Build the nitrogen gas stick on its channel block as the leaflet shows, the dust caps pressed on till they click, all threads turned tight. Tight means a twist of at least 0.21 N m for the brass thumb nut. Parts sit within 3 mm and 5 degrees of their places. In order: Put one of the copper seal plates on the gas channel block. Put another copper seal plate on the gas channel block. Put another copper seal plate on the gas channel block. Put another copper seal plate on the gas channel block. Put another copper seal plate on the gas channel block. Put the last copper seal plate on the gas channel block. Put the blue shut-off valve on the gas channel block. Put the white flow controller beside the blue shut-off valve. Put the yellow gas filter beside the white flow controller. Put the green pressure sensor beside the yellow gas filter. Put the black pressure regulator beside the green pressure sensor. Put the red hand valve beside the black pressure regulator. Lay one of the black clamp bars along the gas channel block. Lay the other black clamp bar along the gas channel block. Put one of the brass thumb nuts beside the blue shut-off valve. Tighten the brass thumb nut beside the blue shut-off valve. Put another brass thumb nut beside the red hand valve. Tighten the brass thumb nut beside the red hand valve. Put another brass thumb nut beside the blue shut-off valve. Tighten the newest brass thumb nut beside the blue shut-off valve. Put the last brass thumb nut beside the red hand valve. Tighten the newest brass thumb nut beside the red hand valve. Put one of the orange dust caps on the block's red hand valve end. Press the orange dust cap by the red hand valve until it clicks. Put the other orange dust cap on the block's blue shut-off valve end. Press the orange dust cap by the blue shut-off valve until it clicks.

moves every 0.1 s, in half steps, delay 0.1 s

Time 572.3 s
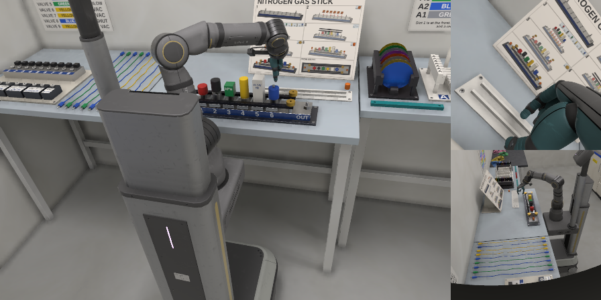C539 R529646524500600500528500596018t513518604i513560605m506537562e452593469

B500488500
hold
hold
hold
hold
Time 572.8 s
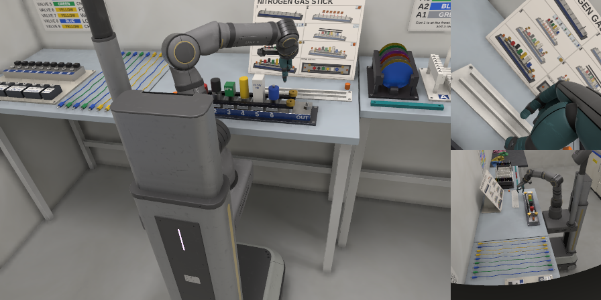C539 R535646522500600500528500596018t513518604i513560605m506537562e458593468

R530506491500514500500
R562512483500528500500
R602522476500548500500
R626530476499560502500
R633530485500562500500
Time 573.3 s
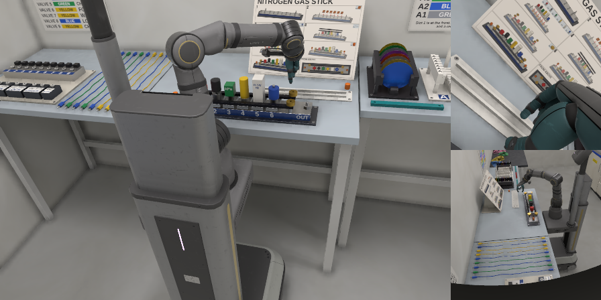C539 R545648520500600500544500590018t513518604i513560605m506537562e467592465

R627524500501558498500
R625520518502556497500
R629524540502562497500
R636534559499568497500
R635540575499570497500
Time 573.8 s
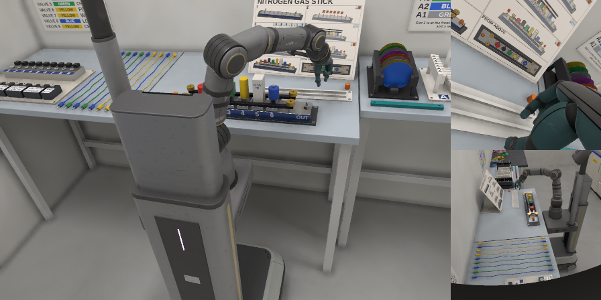C539 R569653520499600500574501567018t513518604i513560605m506537562e490595453

R623538582498568496500
R601530576498558496500
R573522560498544496500
R541512537499526497500
hold
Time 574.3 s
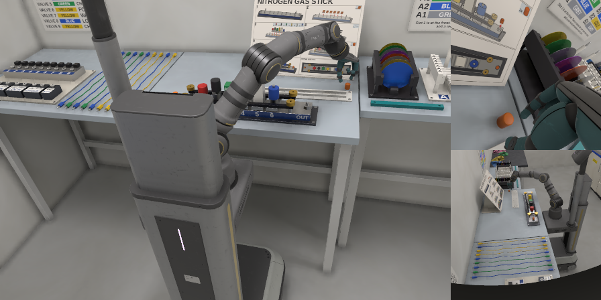C539 R592660535499600500596501528018t513518604i513560605m506537562e511609471

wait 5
R499498502
hold
hold
R500510500
R500522500
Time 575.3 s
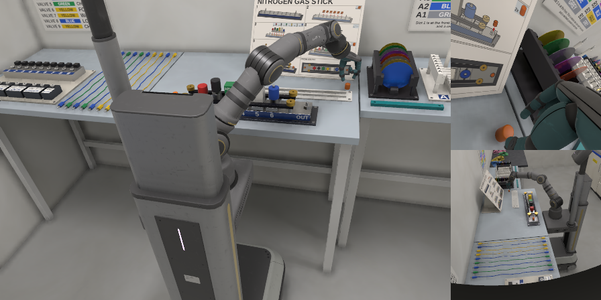C539 R594660537500600500597500523018t513518604i513560605m506537562e513612474

R501536498
R500540500
R500532500
hold
hold
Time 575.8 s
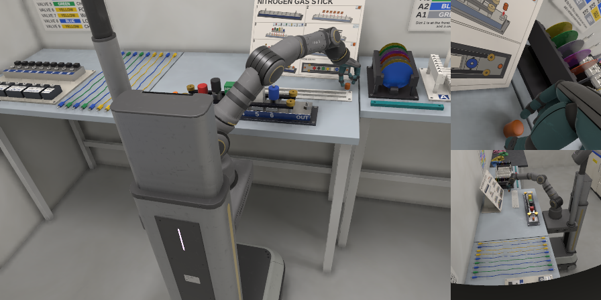C539 R595666537500600500597500523018t513518604i513560605m506537562e513612474

R500500500
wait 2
Rt500505500i500496500
hold
Ri500496500
Rt500504500i500496500
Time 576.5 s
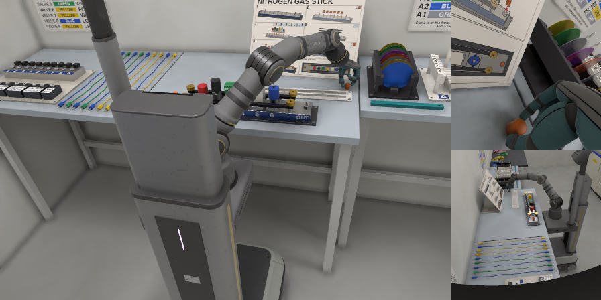C539 R595667537500600500597500523012t513522604i513557605m506537562e513612474

Rt500504500i500496500
Ri500496500
hold
Rt500503499i500497499m500500499
Rt501507498i501493498m500500497
Rt501508498
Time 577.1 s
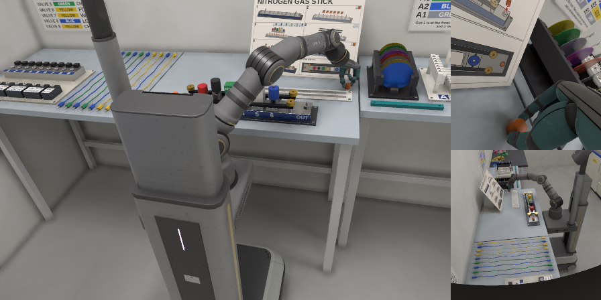C539 R595667537500600500597500523008t513525605i513554605m506537562e513612474

R493486496i501492498m500500497
R483464486m500500497
R458446465
R428444435t500508498m500500497
R402452413
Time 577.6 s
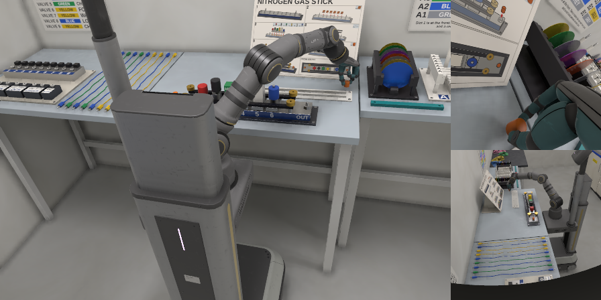C539 R591661534500600500597500523006t513526604i513552605m506537557e507606469

R386462400
R381464397t501508498m500500498
R379466396
R379466396
R381466397m500501498
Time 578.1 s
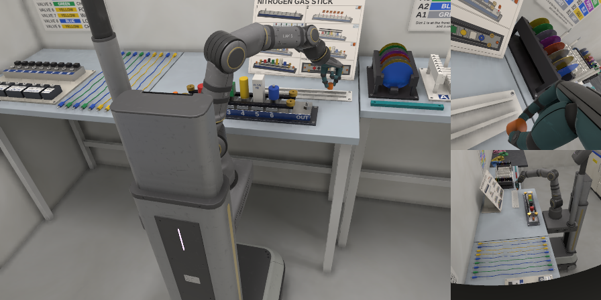C539 R568653513501600500597499524006t512526604i513553605m506537554e476592459

R395478409
R418498429
R447514453e429514498
R475516476e466508501
R491508492
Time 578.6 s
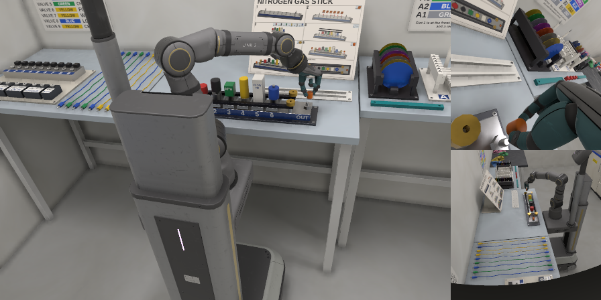C539 R549651497500600500597500523007t512526604i513553605m506538553e453593458

hold
hold
R502500501
R502504501
R502508501
R502512501
